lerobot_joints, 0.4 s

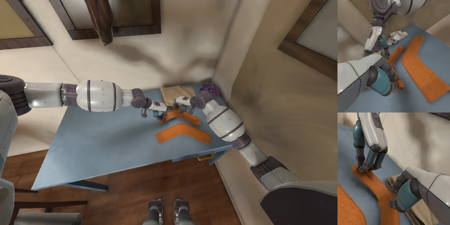R joints 29 31 -34 103 45 -57 -9, 647 -77 875, 11 12 -99, 71 69 16, 22, tips 21 37 153, 29 79 154, 6 79 154. L joints 86 45 -111 108 70 -30 5, 566 58 883, -1 1 -100, -42 91 1, 0, tips 22 -54 150, 30 -71 154, 7 -66 152. Torso joints 568. Base. Head 0 52. Camera 102 0 1541, 61 0 -79, 0 -100 0
{"right_j1.pos": 29.1, "right_j2.pos": 30.6, "right_j3.pos": -33.6, "right_j4.pos": 102.8, "right_j5.pos": 45.3, "right_j6.pos": -57.4, "right_j7.pos": -8.8, "right_grip.pos": 18, "right_thumb_x.pos": 20.9, "right_thumb_y.pos": 37.1, "right_thumb_z.pos": 152.9, "right_index_x.pos": 29.4, "right_index_y.pos": 78.8, "right_index_z.pos": 154.2, "right_middle_x.pos": 5.6, "right_middle_y.pos": 79.4, "right_middle_z.pos": 154.4, "left_j1.pos": 85.7, "left_j2.pos": 44.9, "left_j3.pos": -110.6, "left_j4.pos": 107.5, "left_j5.pos": 69.6, "left_j6.pos": -29.7, "left_j7.pos": 4.6, "left_grip.pos": 0, "left_thumb_x.pos": 22.1, "left_thumb_y.pos": -53.5, "left_thumb_z.pos": 150.2, "left_index_x.pos": 30.2, "left_index_y.pos": -70.8, "left_index_z.pos": 154.4, "left_middle_x.pos": 6.5, "left_middle_y.pos": -65.9, "left_middle_z.pos": 152.1, "t1.pos": 568.4, "forward.pos": 0.0, "left.pos": 0.0, "turn_left.pos": 0.0, "pan.pos": 0.1, "tilt.pos": 52.1}

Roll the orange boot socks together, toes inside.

{"right_j1.pos": 28.3, "right_j2.pos": 26.5, "right_j3.pos": -34.5, "right_j4.pos": 98.8, "right_j5.pos": 40.3, "right_j6.pos": -52.8, "right_j7.pos": -7.9, "right_grip.pos": 18, "right_thumb_x.pos": 20.9, "right_thumb_y.pos": 37.2, "right_thumb_z.pos": 152.9, "right_index_x.pos": 29.4, "right_index_y.pos": 78.8, "right_index_z.pos": 154.2, "right_middle_x.pos": 5.7, "right_middle_y.pos": 78.8, "right_middle_z.pos": 154.5, "left_j1.pos": 85.7, "left_j2.pos": 44.9, "left_j3.pos": -110.6, "left_j4.pos": 107.6, "left_j5.pos": 69.6, "left_j6.pos": -29.8, "left_j7.pos": 4.7, "left_grip.pos": 0, "left_thumb_x.pos": 24.3, "left_thumb_y.pos": -72.3, "left_thumb_z.pos": 142.1, "left_index_x.pos": 29.2, "left_index_y.pos": -52.8, "left_index_z.pos": 147.1, "left_middle_x.pos": 6.2, "left_middle_y.pos": -62.4, "left_middle_z.pos": 150.9, "t1.pos": 568.4, "forward.pos": 0.1, "left.pos": 0.0, "turn_left.pos": 0.0, "pan.pos": 0.2, "tilt.pos": 52.1}
